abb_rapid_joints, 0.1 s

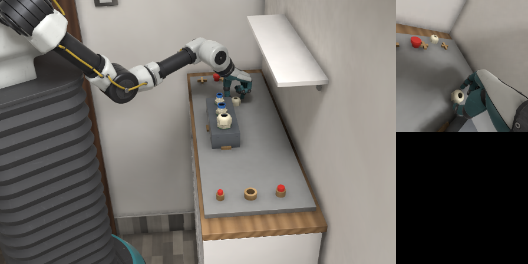R joints 33 -2 67 -1 -63 -1, 627 -213 40, 0 0 -100, 100 2 0, 25, tips 15 19 125, 15 75 126, 6 43 74, -10 40 66, -21 39 60. Torso joints 440. Base. Camera -264 -1285 796, 47 70 -54, 81 -58 -3
MoveAbsJ [33.3,-1.9,67.0,-1.5,-63.0,-0.8], vmax, fine, tool0;
g_MoveTo 25.3;
Set_thumb [15.2,19.1,124.6];
Set_index [15.1,75.2,125.7];
Set_middle [6.3,43.5,74.3];
Set_ring [-9.7,40.2,66.1];
Set_little [-21.3,39.0,59.9];
Set_torso [439.9];
Set_base [0.0,0.0,0.0];

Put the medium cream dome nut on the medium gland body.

MoveAbsJ [33.1,-1.8,65.7,-1.4,-61.4,-0.7], vmax, fine, tool0;
g_MoveTo 25.5;
Set_thumb [15.3,18.9,124.6];
Set_index [15.6,74.6,126.0];
Set_middle [6.2,43.5,73.8];
Set_ring [-9.8,40.2,66.2];
Set_little [-21.0,39.1,60.0];
